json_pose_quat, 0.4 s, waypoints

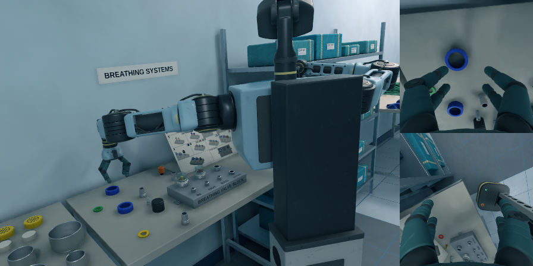R 434 -241 236, 0 0 -100, -99 -13 0, 112, tips 19 -66 131, 19 66 131, -19 66 131, -19 -66 131. L 438 590 79, 0 -2 -100, 46 -89 2, 62, tips 19 39 131, 19 -39 131, -19 -39 131, -19 39 131. Base. Camera -715 357 525, 96 -12 -25, -15 -99 -9
{"right": {"position": [0.434, -0.241, 0.236], "rotation": [0.000, 0.751, -0.660, 0.001], "gripper": 0.112, "thumb": [0.019, -0.066, 0.131], "index": [0.019, 0.066, 0.131], "middle": [-0.019, 0.066, 0.131], "ring": [-0.019, -0.066, 0.131]}, "left": {"position": [0.438, 0.590, 0.079], "rotation": [0.009, 0.971, 0.238, -0.004], "gripper": 0.062, "thumb": [0.019, 0.039, 0.131], "index": [0.019, -0.039, 0.131], "middle": [-0.019, -0.039, 0.131], "ring": [-0.019, 0.039, 0.131]}, "base": [0.000, 0.000, 0.000]}

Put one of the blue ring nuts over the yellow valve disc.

{"right": {"rotation": [0.000, 0.751, -0.660, 0.000]}, "left": {"position": [0.443, 0.619, 0.067], "rotation": [0.001, 0.960, 0.281, 0.000], "middle": [-0.019, -0.040, 0.131]}}
